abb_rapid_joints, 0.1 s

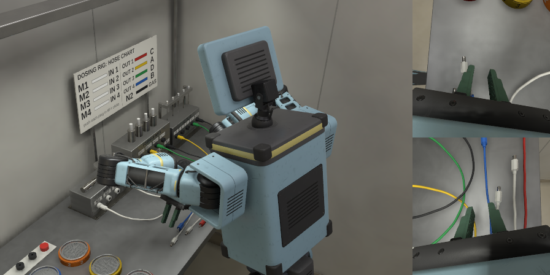R joints 104 40 -111 118 60 -96 144, 430 -255 85, 25 -45 -86, -88 -48 0, 27. L joints 104 32 -116 134 -98 99 23, 262 223 76, -8 50 -87, 99 16 1, 27. Torso joints 488. Base. Camera -715 1054 1218, 60 -62 -51, -70 -71 4
T_ROB_R: MoveAbsJ [103.9,39.7,-111.0,118.4,60.4,-96.1,143.8], vmax, fine, tool0;
T_ROB_R: g_MoveTo 27.2;
T_ROB_L: MoveAbsJ [103.9,32.0,-116.4,133.6,-97.8,99.1,23.3], vmax, fine, tool0;
T_ROB_L: g_MoveTo 27.2;
Set_torso [488.3];
Set_base [0.0,0.0,0.0];

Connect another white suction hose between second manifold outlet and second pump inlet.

T_ROB_R: MoveAbsJ [101.0,42.3,-111.0,118.0,60.6,-97.3,150.3], vmax, fine, tool0;
T_ROB_L: MoveAbsJ [100.6,31.8,-116.0,133.5,-96.5,98.0,32.3], vmax, fine, tool0;
Set_base [-0.1,-0.1,0.0];
